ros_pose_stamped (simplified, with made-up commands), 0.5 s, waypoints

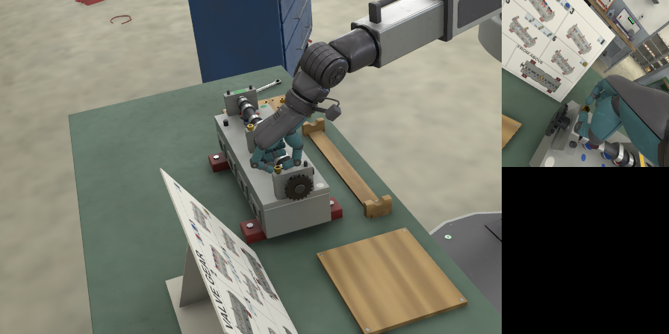R 765 184 149, -1 -2 -100, 100 -7 -1, 2, tips 18 32 104, 18 64 104, 7 34 79, -8 30 72, -17 31 63. Base. Camera 1052 1185 850, -19 -81 -55, -95 30 -12
pose: {position: {x: 0.7654, y: 0.1836, z: 0.1491}, orientation: {x: 0.730, y: 0.683, z: -0.009, w: 0.003}}
gripper: {position: 0.0018}
thumb: {thumb_x: 0.0181, thumb_y: 0.0324, thumb_z: 0.1036}
index: {index_x: 0.0184, index_y: 0.0642, index_z: 0.1044}
middle: {middle_x: 0.0069, middle_y: 0.0342, middle_z: 0.0787}
ring: {ring_x: -0.0084, ring_y: 0.0298, ring_z: 0.0715}
little: {little_x: -0.0174, little_y: 0.0308, little_z: 0.0631}
base: {forward: 0.0000, left: 0.0000, turn_left: 0.000}

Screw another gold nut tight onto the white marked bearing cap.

pose: {position: {x: 0.7689, y: 0.1830, z: 0.1491}, orientation: {x: 0.280, y: 0.960, z: -0.005, w: 0.000}}
gripper: {position: 0.0027}
thumb: {thumb_x: 0.0180, thumb_y: 0.0322, thumb_z: 0.1039}
index: {index_x: 0.0183, index_y: 0.0640, index_z: 0.1044}
middle: {middle_x: 0.0064, middle_y: 0.0365, middle_z: 0.0844}
ring: {ring_x: -0.0083, ring_y: 0.0315, ring_z: 0.0768}
little: {little_x: -0.0178, little_y: 0.0323, little_z: 0.0698}
base: {forward: 0.0001, left: 0.0000, turn_left: 0.000}
